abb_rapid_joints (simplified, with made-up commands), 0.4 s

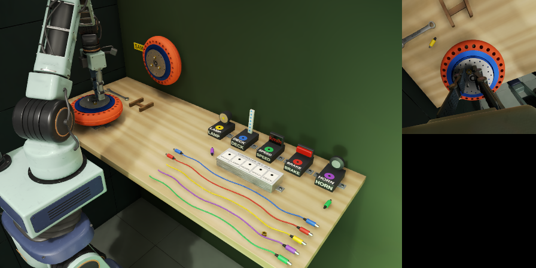R joints -27 36 22 94 -16 53 -115, 419 358 996, 0 0 -100, -19 -98 0, 21. Torso joints 415. Base. Camera -281 -752 1621, 65 53 -55, 64 -77 1
MoveAbsJ [-27.0,36.4,21.6,93.6,-15.8,52.9,-114.9], v10, fine, tool0;
g_MoveTo 21.1;
Set_torso [415.2];
Set_base [0.0,0.0,0.0];

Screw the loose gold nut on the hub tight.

MoveAbsJ [-24.1,37.4,25.9,93.6,-19.2,53.5,-135.5], v50, fine, tool0;
g_MoveTo 0.0;
Set_base [-0.1,0.0,0.0];
